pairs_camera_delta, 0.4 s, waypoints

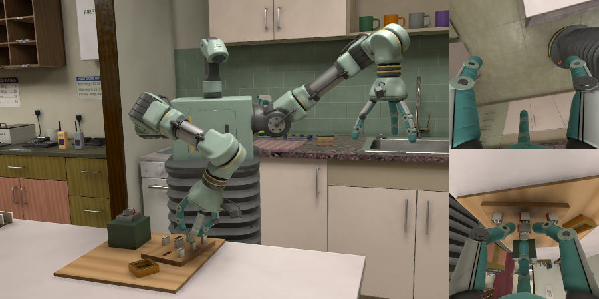R -86 210 1168, -38 85 37, -81 -11 -57, 34, tips 0 -25 147, 22 13 146, -21 12 146. L 429 -40 1210, 3 99 17, -100 2 6, 142, tips 0 82 147, 71 -41 147, -71 -41 147. Camera 463, -3 -99 -16

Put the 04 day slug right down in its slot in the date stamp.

R: position x=+0 y=+16 z=+1 grip=+1 thumb thumb_x=+0 thumb_y=-1 thumb_z=+0 index index_x=+1 index_y=+1 index_z=+0 middle middle_x=+0 middle_y=+0 middle_z=-1 | L: position x=+0 y=+0 z=+0 rotation rx=+0.0 ry=+0.1 rz=+0.0
